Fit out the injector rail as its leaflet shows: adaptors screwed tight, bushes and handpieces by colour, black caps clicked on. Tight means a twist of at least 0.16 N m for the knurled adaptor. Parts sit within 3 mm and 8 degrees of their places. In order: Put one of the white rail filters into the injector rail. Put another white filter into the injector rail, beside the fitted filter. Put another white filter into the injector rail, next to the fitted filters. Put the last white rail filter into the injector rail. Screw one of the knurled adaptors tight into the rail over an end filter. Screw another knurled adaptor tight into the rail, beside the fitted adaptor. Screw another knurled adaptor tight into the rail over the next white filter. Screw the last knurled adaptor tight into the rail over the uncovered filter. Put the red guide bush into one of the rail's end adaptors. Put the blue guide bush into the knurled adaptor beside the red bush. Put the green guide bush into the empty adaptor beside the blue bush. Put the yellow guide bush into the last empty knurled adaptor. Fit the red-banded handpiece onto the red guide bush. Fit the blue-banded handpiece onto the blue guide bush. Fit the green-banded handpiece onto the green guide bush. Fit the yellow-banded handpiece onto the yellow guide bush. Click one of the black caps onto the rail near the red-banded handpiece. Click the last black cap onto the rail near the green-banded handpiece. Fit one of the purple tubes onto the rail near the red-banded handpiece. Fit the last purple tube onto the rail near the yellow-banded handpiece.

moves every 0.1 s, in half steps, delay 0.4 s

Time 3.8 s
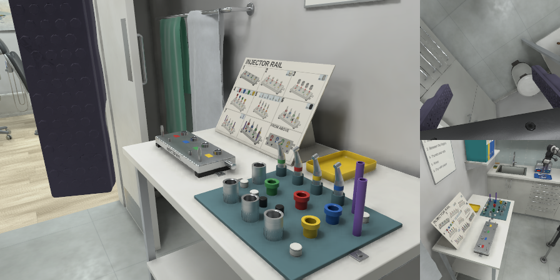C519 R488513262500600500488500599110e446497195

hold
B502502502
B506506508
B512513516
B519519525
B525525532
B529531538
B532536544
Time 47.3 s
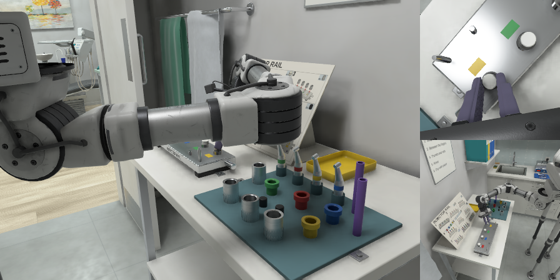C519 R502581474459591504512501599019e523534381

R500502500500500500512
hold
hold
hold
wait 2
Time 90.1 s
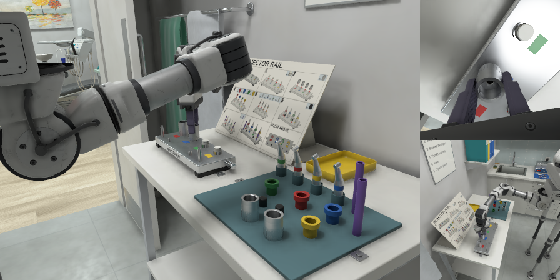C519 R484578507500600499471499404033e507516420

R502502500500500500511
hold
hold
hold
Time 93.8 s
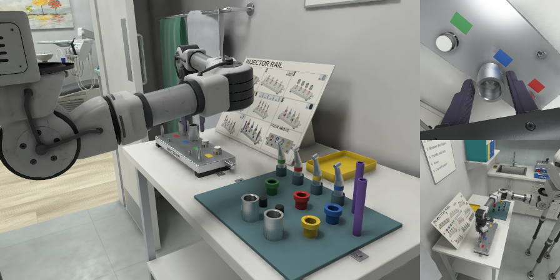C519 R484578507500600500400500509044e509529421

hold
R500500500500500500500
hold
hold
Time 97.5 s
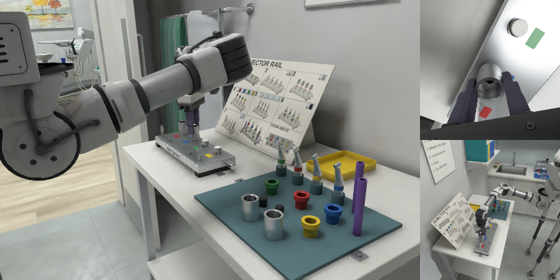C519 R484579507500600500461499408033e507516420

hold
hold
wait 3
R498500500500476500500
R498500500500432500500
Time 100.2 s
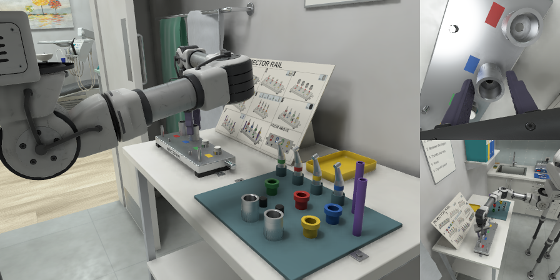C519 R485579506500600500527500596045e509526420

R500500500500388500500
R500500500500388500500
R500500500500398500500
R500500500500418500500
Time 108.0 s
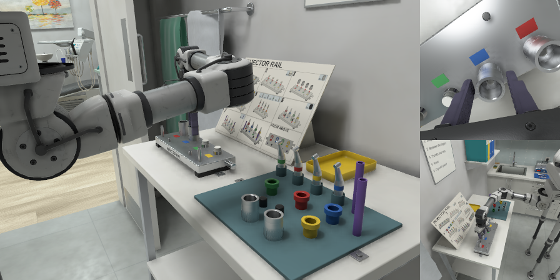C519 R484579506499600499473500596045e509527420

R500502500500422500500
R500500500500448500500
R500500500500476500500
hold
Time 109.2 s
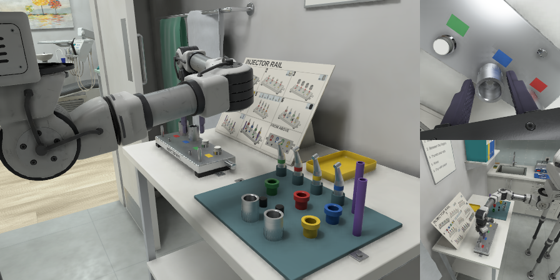C519 R484579506500600499402500520045e509530421

hold
R500500500500500500490
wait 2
R500500500500544500500
R500500500500588500500
R500500500500604500500
R500500500500606500500
R500500500500606500500
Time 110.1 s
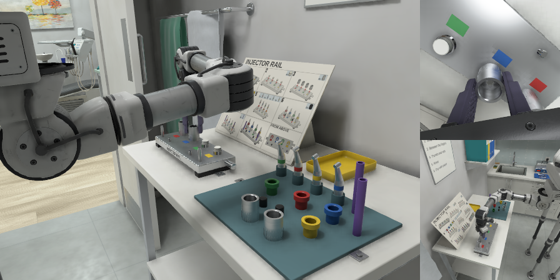C519 R484579506500600499402500520034e509530421

R500500500500606500500
R500500500500606500500
R500500500500606500500e500500500
R500500500500606500500
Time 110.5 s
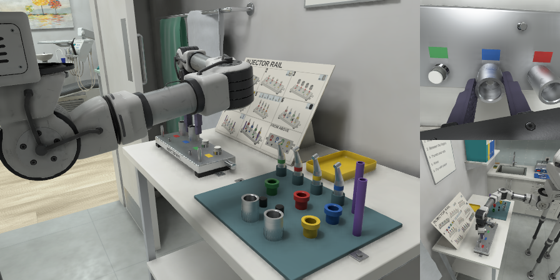C519 R484579506500600499438500578034e509528421

R500500500500608500500
R500500500500608500500
R500500500500606500500
R500500500500606500500
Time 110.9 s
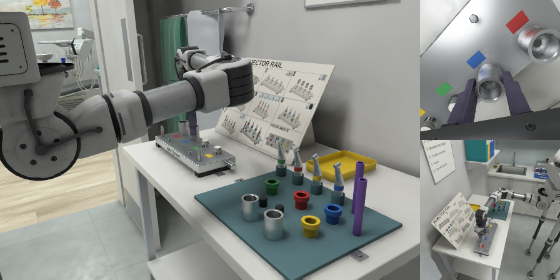C519 R484580506500600499511501599034e509527421

R500500500500606500500
R500500500500606500500
R502500500500606500500
R502500500500606500500
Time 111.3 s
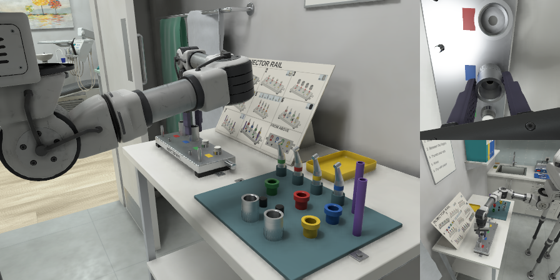C519 R484580506500600499578501563034e509526420

R500500500500604500500
R500500500500594500500
R500500500500580500500
R500500500500496500500
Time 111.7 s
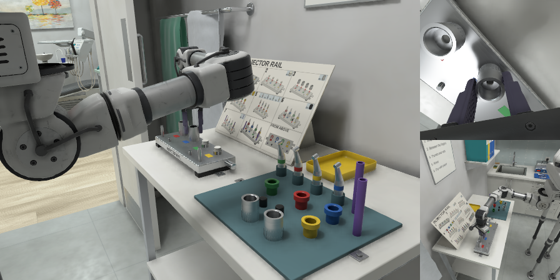C519 R484580507500600499599500490034e508524420

hold
hold
hold
hold
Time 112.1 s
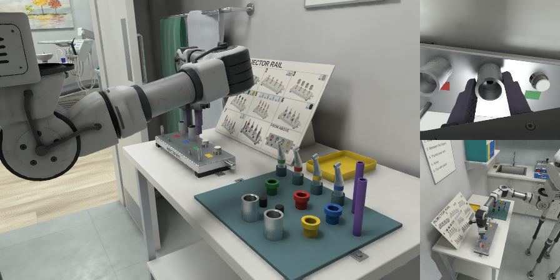C519 R484580507500600499571500430034e508521420

R500500500500534500500
R500500500500566500500
R500500498500574500500
R500498498500562500500
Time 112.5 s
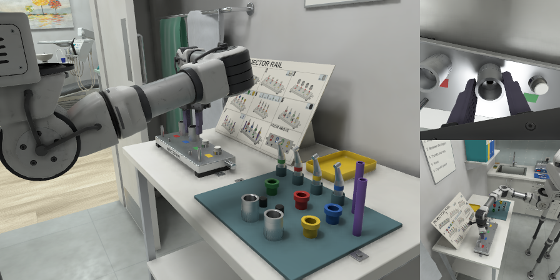C519 R484580507500600499580500440034e508522420

R500498500500536500500
hold
R502498500500506500500
hold
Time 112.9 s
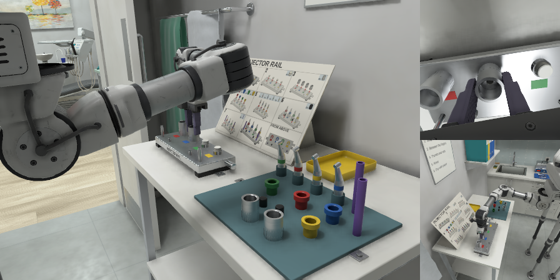C519 R484580506500600500550500414034e508520420

R502498500500504500514
hold
hold
hold
R500500500
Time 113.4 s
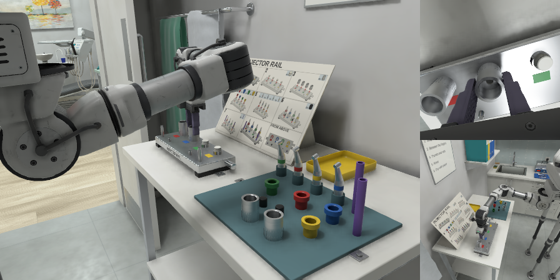C519 R484580506500600499542499409034e508520420

hold
R498498500
R498480500
R500458498500498500500
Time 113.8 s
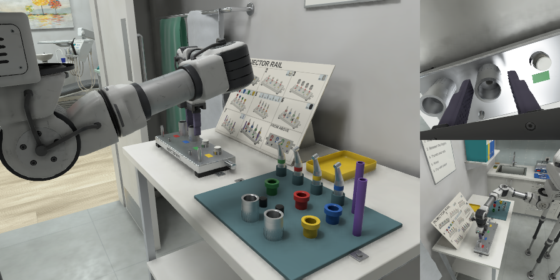C519 R484579506500600499540500409048e508520420

R504438484500492500500
R511432463500484500500
R520444436500472500500
R526466413498462500500
R529486399498456500500
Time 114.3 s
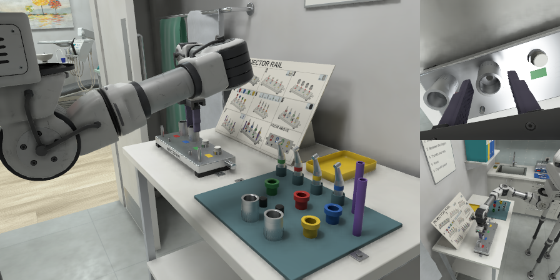C519 R484575506500600499541500409048e507518420

R528498395500454502500e539512400
R530506395500452502500
R531510397498452500500
R531512397498454500500
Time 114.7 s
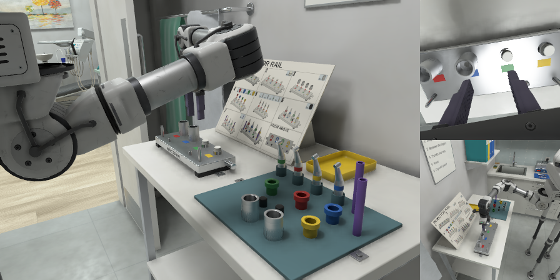C519 R488564494500600499557499418048e512512408

R530512395498454500500
R530512395498452502500
R531512397498452502500
R531510397500454500500e494540392
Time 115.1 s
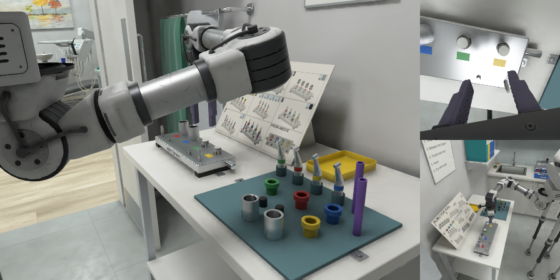C519 R494564472500600500582500442048e519514386

R531510397500454500500e486540393
R531510397498454500500e474514390
R529512397498454500500e462496389
R529512397498454500500e458512393
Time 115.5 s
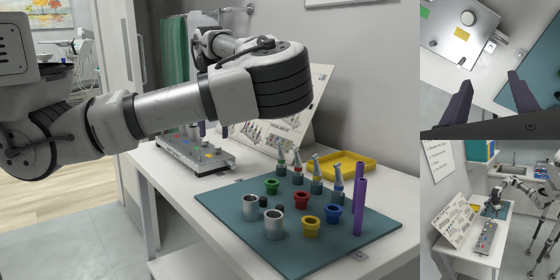C519 R501566450500600499596500474048e521519363

R531510397498454500500e448506394
R531512399500454500500e438498399
R529516401500456500500
R523524420498464500500
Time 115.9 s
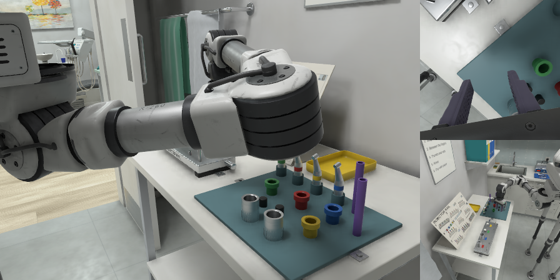C519 R507569428500600500600500507048e516523339

R517530444498474500500
R509526471498486500500
R503518490500494500500
R500510498
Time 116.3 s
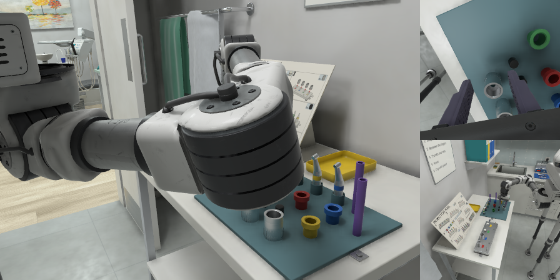C519 R513571406500600500592500540048e503526317

hold
hold
hold
R500520500
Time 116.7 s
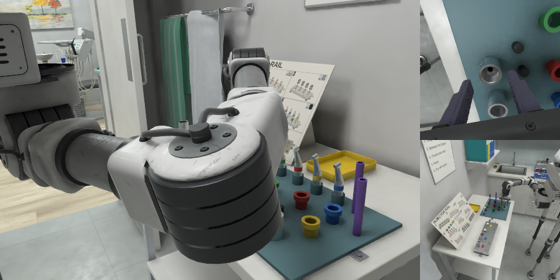C519 R516577398500600500586500551048e499531311

R502540500
R502544502
R500536502500500500481
R498522500
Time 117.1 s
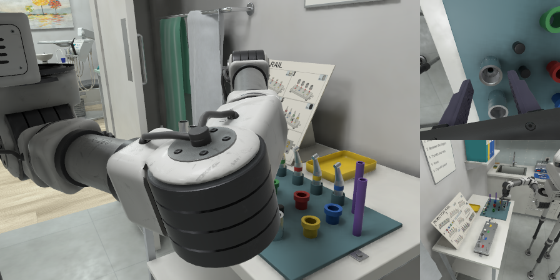C519 R516577398500600500586500551048e498531311

hold
hold
R500500500500500500492
hold
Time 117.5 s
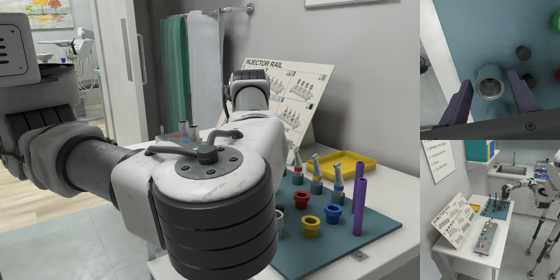C519 R516586398500600499586501551046e499535311

R500498502
R499482506500496500500
R496466516500488500500
R488460547500468500500
R483466578500448500500
R479474594500438500500
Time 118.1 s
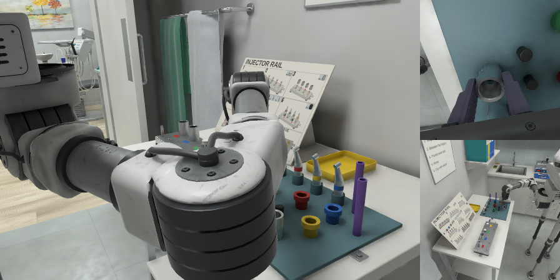C519 R516586398500600499586501551034e499536311

R475482599500434502500
R475486599500432500500
R475486601500432500500
R475486601502434500500
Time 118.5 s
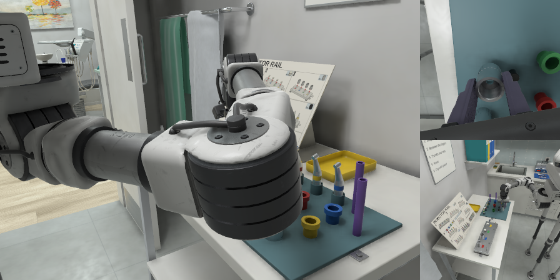C519 R513578410500600499568501573034e505532319

R475486601502434500500
R475486599502434500500
R475486599500432500500
R475486599500432500500
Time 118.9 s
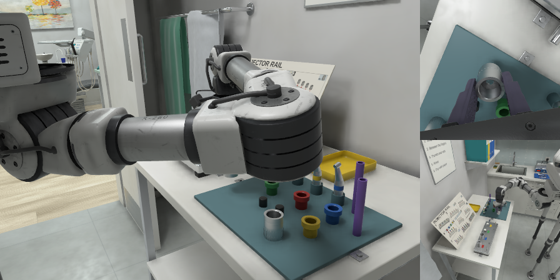C519 R508575432500600498525502597034e517530341

R475486601500434500500e502484604
R477486601502434500500e493472599
R477486599502432500500e487476598
R477488599502432500500
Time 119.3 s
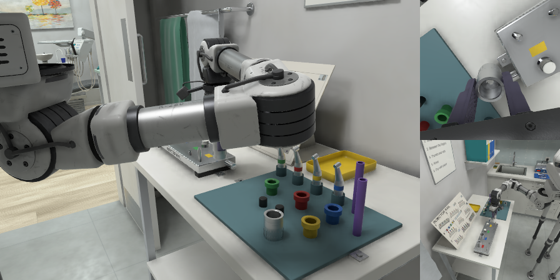C519 R502572453500600498475501597034e522528364

R477492597502436500500
R481504580502446500500
R485516558500460500500
R493520531500478500500
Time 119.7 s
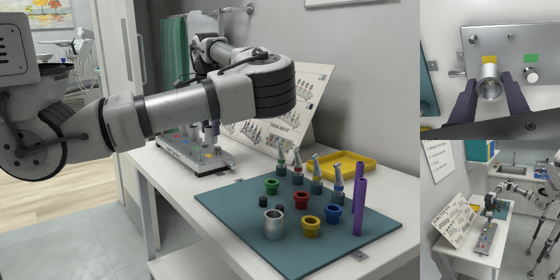C519 R497570474500600499432501573034e521524386

R497516512
R500508502
hold
hold
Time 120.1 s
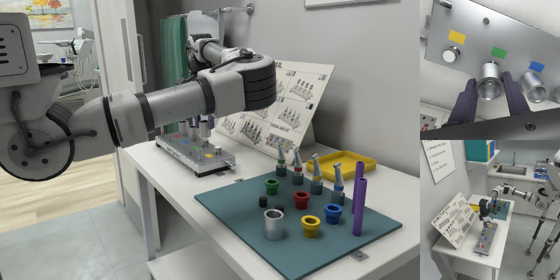C519 R493571489499600498410500544034e517525403

R502512500
R502524500
R500522498
R500514498
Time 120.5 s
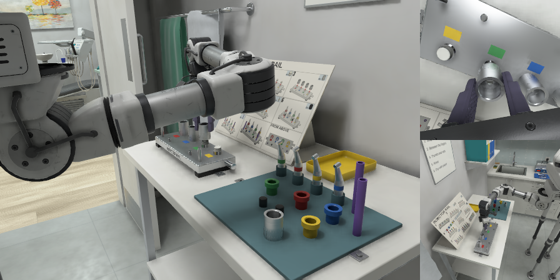C519 R493573490500600499410500543034e517526405

R500508500
R500508500502506500500
R500506500500544500500
R500506500500586500500
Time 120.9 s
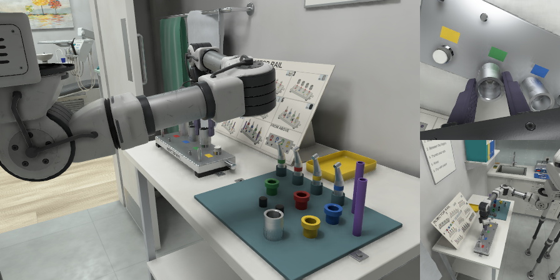C519 R493577490500600499410500544034e517528404

R500506500500608500500
R500506500500612500500
R500504500500614500500
R500504500500614500500
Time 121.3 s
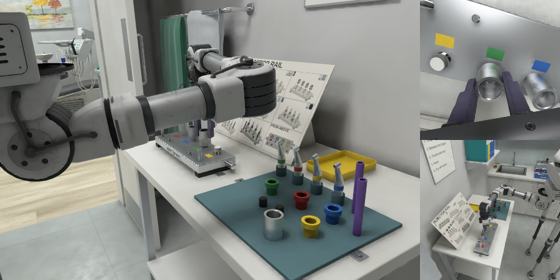C519 R493578490500600499421500562034e517528404

R500504500500612500500
R500504500500612500500
R500504500500612500500
R500504500500612500500
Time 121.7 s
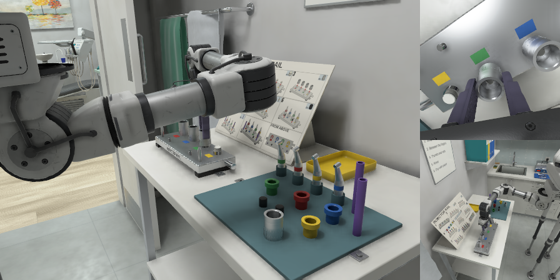C519 R493578490500600499491500600034e517526404

R500504500500614500500e500494498
R500504500500614500500
R500504500500612500500
R500504500500612500500
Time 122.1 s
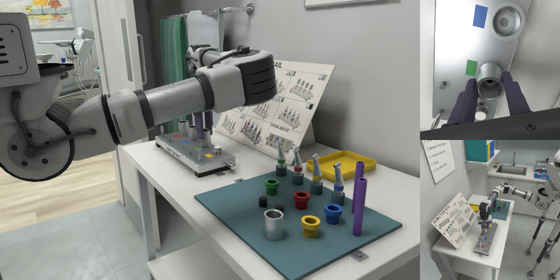C519 R493578490500600499566500575034e516523404

R500504500500612500500
R500504500500612500500
R500504500500614500500
R500504500500614500500
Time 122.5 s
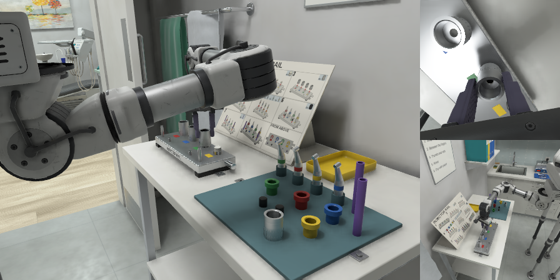C519 R493578490500600499600500503034e516521403

R500504500500612500500
R502502500500612500500
R502502500500612500500
R500502500500610500500
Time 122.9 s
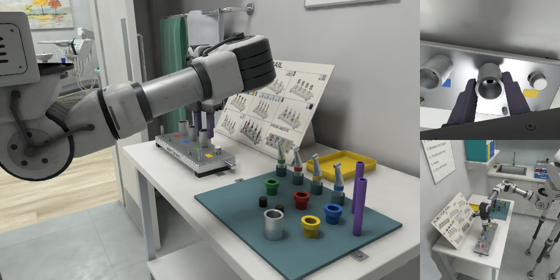C519 R493578490500600499570500428034e515517403

R500502500500592500500
R500502500500568500500
R502502500500538500500
R502502500500514500500
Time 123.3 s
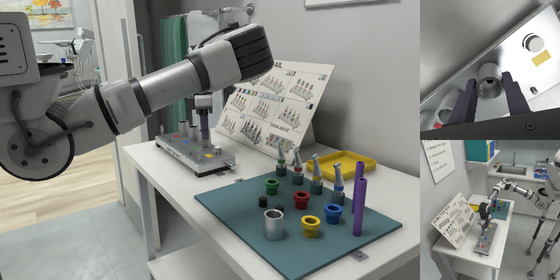C519 R493578490500600499496499400034e514512403

hold
hold
R500500500
hold
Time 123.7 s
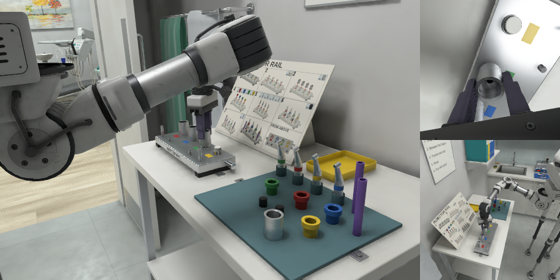C519 R493578490500600499455499411034e513509403

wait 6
R500500500500500500511
hold
hold
hold
hold
hold
R500500500500490500500
R500502500500450500500
R500502500500408500500
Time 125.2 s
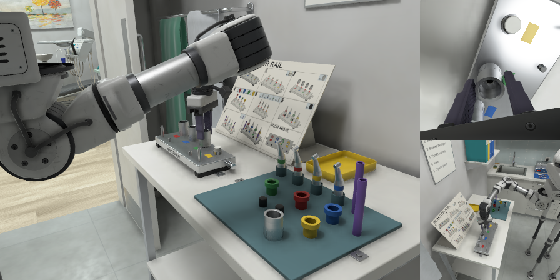C519 R493578490500600499455499411045e513509403

R500502500500390500500
R500502500500388500500
R500500500500388500500
R500500500500388500500
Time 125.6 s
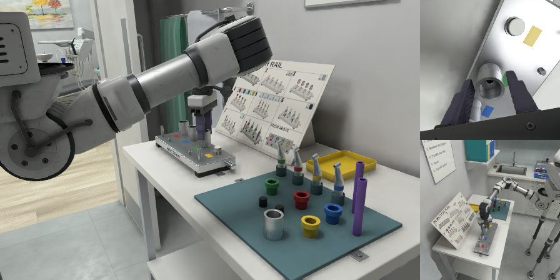C519 R493578490500600499469499405045e513510403

R500500500500388500500
R500500500500388500500
R502500500500388500500
R500500500500388500500
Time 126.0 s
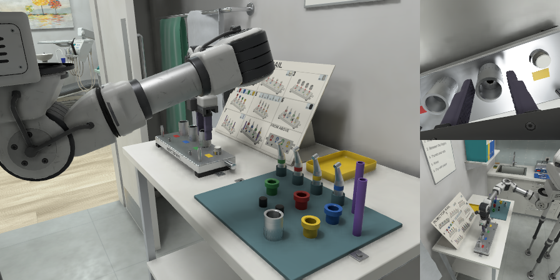C519 R493578490500600499548499412045e515514403

R500500500500388500500
R500500500500388500500
R500500500500388500500
R500502500500388500500
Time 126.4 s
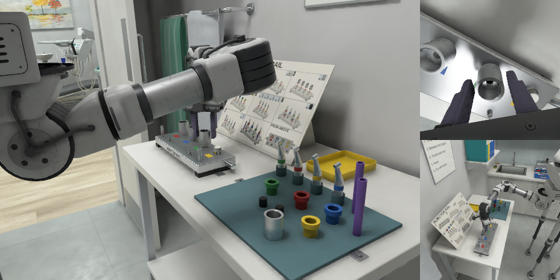C519 R493578490500600499597500476045e516518403

R500502500500386500500
R500500500500386500500e502522504
R498500500500388500500
R500500500500388500500
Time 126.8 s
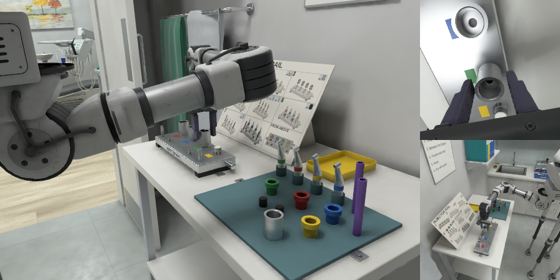C519 R493578490500600499584500555045e516522403

R500500500500388500500
R500500500498388500500
R500500500498388500500
R500500500500388500500
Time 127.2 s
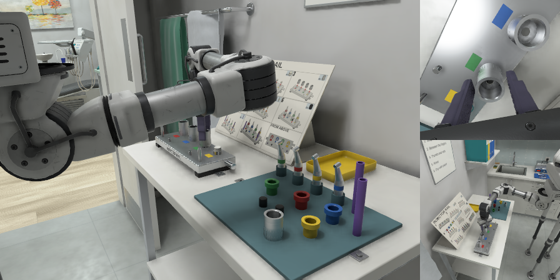C519 R493578490500600500516500599045e517526404

R500500500500388500500
R500500500500392500500
R500500500500410500500
R500500500500434500500
